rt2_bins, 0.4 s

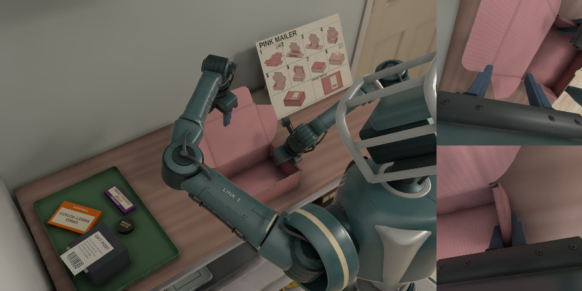R 475 -94 25, 47 -1 -88, -3 -100 0, 9. L 567 86 242, 23 -18 -96, -96 -21 -19, 57. Base. Camera -245 635 1021, 61 -41 -68, -56 -83 0

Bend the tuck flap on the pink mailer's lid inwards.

0 128 128 128 128 128 128 238 171 123 144 138 133 92 99 128 128 128
